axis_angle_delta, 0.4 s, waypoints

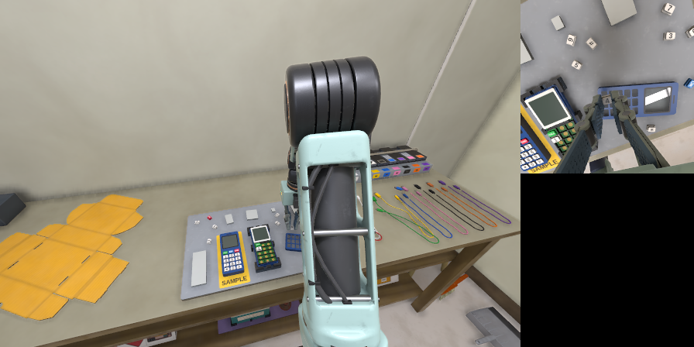R 463 -128 84, 1 -1 -100, -19 -98 1, 15. Base. Camera 5 113 660, 79 -21 -57, -25 -97 0

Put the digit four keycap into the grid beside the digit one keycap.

position: -4.4 10.7 -0.1; rotation: 0.05 0.08 1.00 6.6; gripper: 1.1
